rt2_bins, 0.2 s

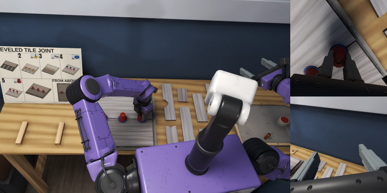R 415 -375 393, 94 16 -29, 22 -95 21, 94. L 466 66 50, 0 0 -100, -86 -50 0, 26. Base. Camera -183 236 1048, 60 -16 -78, -19 -98 6

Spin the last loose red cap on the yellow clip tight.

0 128 128 128 128 128 128 0 127 128 129 128 128 146 199 128 128 128
